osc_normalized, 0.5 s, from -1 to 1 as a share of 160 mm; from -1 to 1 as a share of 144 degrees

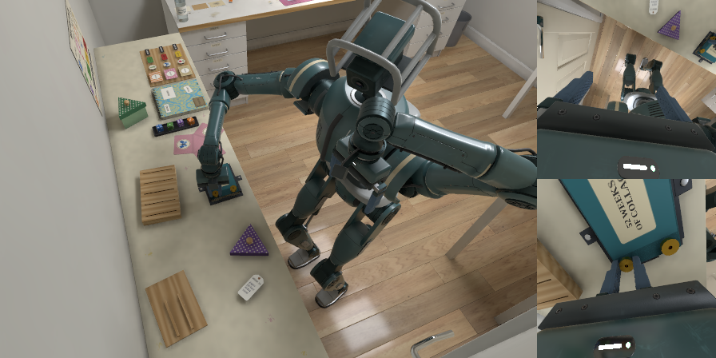R 431 -241 39, 1 0 -100, -91 41 0, 22. L 279 215 481, 0 0 -100, 0 -100 0, 110. Base. Camera 698 500 1114, -35 -51 -79, -84 54 2

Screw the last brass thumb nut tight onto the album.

[0.000, 0.000, 0.000, -0.001, -0.002, -0.003, 0.39, 0.000, 0.000, 0.000, 0.000, 0.000, 0.000, -1.00, 0.000, 0.000, 0.000]
